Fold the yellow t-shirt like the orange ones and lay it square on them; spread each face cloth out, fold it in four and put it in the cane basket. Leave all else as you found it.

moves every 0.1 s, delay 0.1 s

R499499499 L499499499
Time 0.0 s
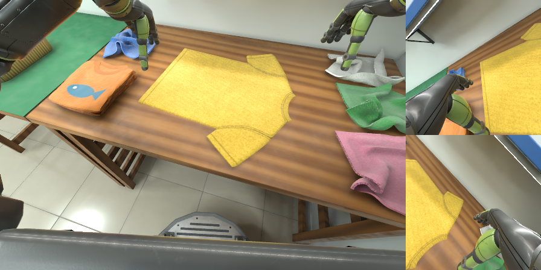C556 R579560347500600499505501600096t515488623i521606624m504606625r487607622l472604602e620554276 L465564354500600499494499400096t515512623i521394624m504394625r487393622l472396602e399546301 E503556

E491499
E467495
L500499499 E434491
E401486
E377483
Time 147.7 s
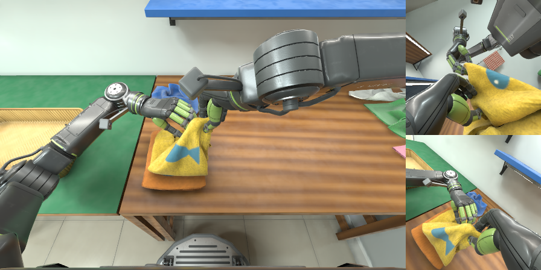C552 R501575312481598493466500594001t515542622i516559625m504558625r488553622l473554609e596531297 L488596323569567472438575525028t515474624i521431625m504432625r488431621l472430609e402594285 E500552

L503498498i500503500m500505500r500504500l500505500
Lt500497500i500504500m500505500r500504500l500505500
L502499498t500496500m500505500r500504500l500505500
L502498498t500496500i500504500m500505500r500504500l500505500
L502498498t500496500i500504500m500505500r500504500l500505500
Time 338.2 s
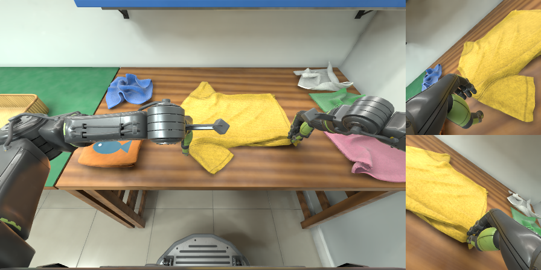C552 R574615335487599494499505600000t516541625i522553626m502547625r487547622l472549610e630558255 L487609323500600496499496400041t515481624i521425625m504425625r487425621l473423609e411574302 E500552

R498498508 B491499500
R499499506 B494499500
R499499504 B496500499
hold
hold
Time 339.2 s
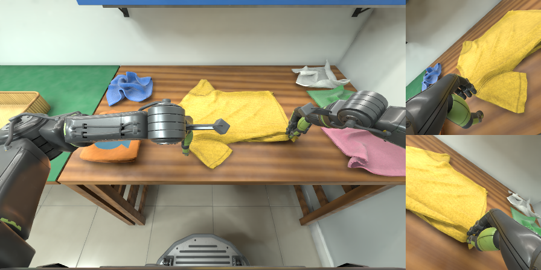C552 R573615338487599495499505600000t516541625i522553626m502547625r487547622l472549610e629559257 L488609323500600496499496400041t515481624i521425625m504425625r487425621l473423609e411574301 E500552

R500499494 L518501494t500497500i500503500m500503500e519496509
R500499493501501499500 L523502493t501486497i500507499m500504499e523489512
R500499492501501498500 L525502492t499502501i500499500m500499500e525485513
R499499492 L524502491500499500500t500489498i500506499m500503499e525485512
R499499493500500499500 L521502492t499507502i500498501m500500501e525487509
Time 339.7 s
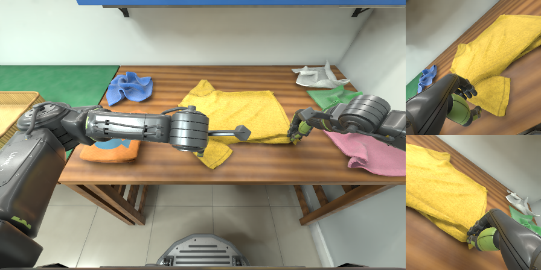C552 R574615335490599495500505600000t516541625i522553626m502547625r487547622l472549610e630559255 L499610319500600496499496400028t515472623i521430625m504428625r487428621l473426609e421570306 E500552

R500499494500500499500 L518502494i500498501e521488507
R500499495 L514501495e516492505
R499499496500500499500 L509500496
L504499497
L501499499
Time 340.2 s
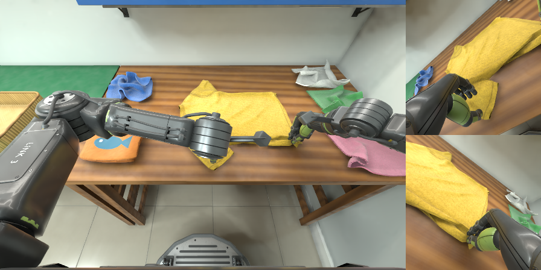C552 R574615333491600495500505600000t516541625i522553626m502547625r487547622l472549610e630558254 L507611317500600495500495400034t515478625i521429626m504429626r487428621l473426609e431565310 E500552

hold
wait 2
L499502499
L500506498
L501510497
L501512497
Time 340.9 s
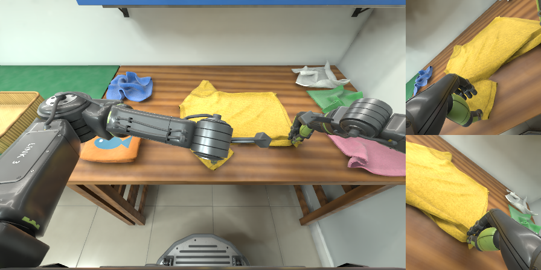C552 R574615333491600495500505600000t516541625i522553626m502547625r487547622l472549610e630559254 L507613317500600495500495400034t515478625i521429626m504429626r487428621l473426609e432566310 E500552

L501512497
L500510497
L500508497
L500506498
L500505498
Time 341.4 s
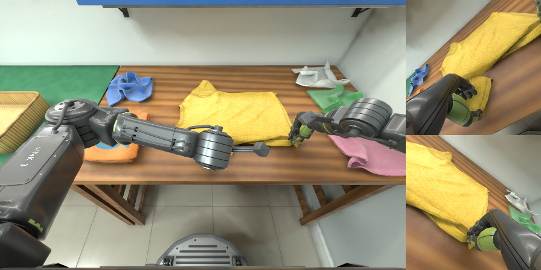C552 R574615333491600495500505600000t516541625i522553626m502547625r487547622l472549610e630559254 L508619316500600496500496400034t515478625i521429626m504429625r487428621l473426609e433570309 E500552

L499504498
L499502498
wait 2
L499501498m501499500
hold
Li500499500
hold
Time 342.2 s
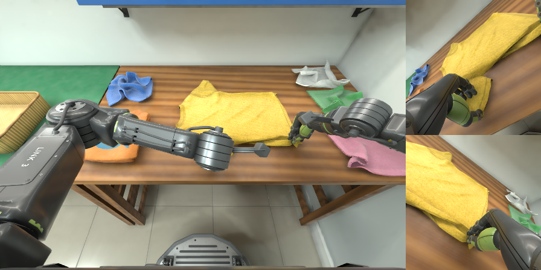C552 R574615333491600495500505600000t516541625i522553626m502547625r487547622l472549610e630559254 L509619316500600496500496400034t515478625i521428625m505429625r487428621l473426609e433570309 E500552

Lm500499501
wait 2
Lt500494500i500504500m500505500r500504500l500504500
L499502500
L499502501t500494500i500505500r500504500l500504500
L499501501t500495500i500504500m499505500r500504500l500505500
L499501501t500495499i500504500r500504500l500505500
L499502501t500495500i500504500m500504500r500504500l500505500
